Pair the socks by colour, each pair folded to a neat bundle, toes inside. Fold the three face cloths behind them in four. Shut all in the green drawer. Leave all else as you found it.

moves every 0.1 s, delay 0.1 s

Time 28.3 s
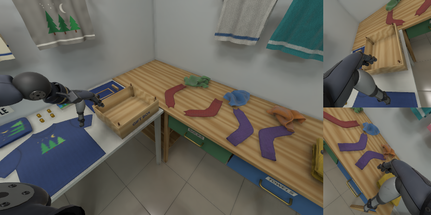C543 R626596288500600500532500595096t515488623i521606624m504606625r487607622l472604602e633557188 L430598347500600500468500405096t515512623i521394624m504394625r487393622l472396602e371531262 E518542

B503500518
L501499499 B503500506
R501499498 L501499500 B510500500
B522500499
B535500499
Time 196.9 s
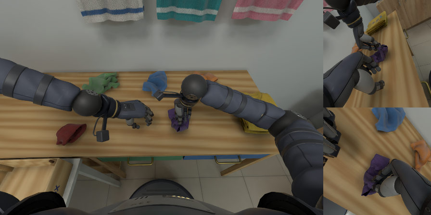C555 R520624323505590457491544589000t515538625i522550626m505550625r488547621l473549610e596589299 L483617313513599504407514466026t515474624i521433625m504432625r487432622l472430609e393522295 E500554

R500498505e499493504
hold
R500500500500500500500
hold
hold
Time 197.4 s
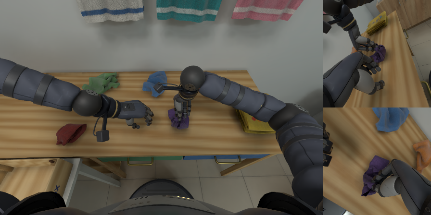C555 R520624325505588453490547588000t515538625i522550626m505550625r488547621l473549610e595587300 L483617313513599504407514466026t515474624i521433625m504432625r487432622l472430609e393522295 E500554

hold
R500500502499500500500
R500500505497499499500
R499501510494499499500
R499502514492499499500
R499502516490498499500
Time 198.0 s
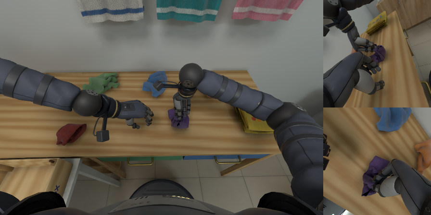C555 R520624327506585448490553584000t515538625i522550626m505550625r488547621l473549610e593586302 L483617313513599504407514466026t515474624i521433625m504432625r487432622l472430609e393522295 E500554

R499502516490498498500e487490512
R499502516490499498500e488487512
R499502516491499499500e488488511
R499504514492500499500
R500506513493500499500
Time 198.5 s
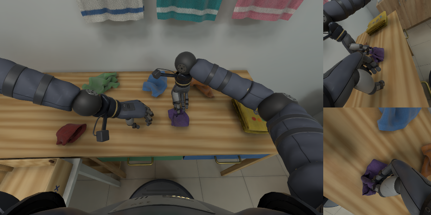C555 R520625335510574433489567573000t515538625i522550626m505550625r488547621l473549610e586581308 L483617313513599504407514466026t515474624i521433625m504432625r487432622l472430609e393521294 E500554

R499508513494500499500
R499510514494500499500
R499511513493500499500
R499511513493500499500
R499511512495500499500
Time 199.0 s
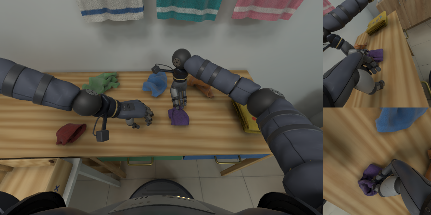C555 R519629342511564424490577563000t515538625i523550626m505549625r488547621l473549610e576581311 L483617313513599504407514466026t515474624i521433625m504432625r487432622l472430609e393521294 E500554

R499510510496500499500
R499507506497500499500
R499505504
R500502502499500500500
hold
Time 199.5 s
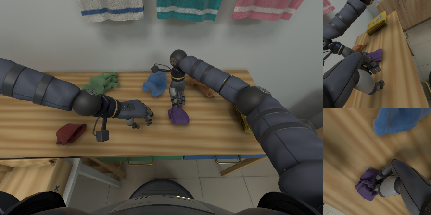C555 R519633346512559420492581558000t515538625i523550626m505549625r488547621l473549610e571581312 L483617313513599504407514466026t515474624i521433625m504432625r487432622l472430609e393521294 E500554

hold
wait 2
Rt503529487i497484493m500494497r500501500l499502500
Rt502516494i498495498m499501499r499506501l500503499e501494502
R500500501t501501498i499504499m499508500r499513501l499510500
Rt501495500i500510501m500510501r500509500l500512500e500493503
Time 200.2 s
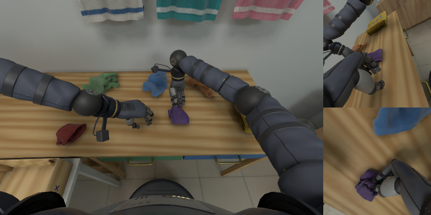C555 R519633346512559420491581558000t514539624i521552626m504552625r487550622l473551609e571580313 L483617313513599504407514466026t515474624i521433625m504432625r487432622l472430609e393522295 E500554

R500500501t501493500i500513500m500509500r501507499
R501499503i500507499m500504500r501504500l501505500
R500498504t500498500i500501499m500501500r500503500l500502500
R499497505i500498499
R499497506t500501500i500498500
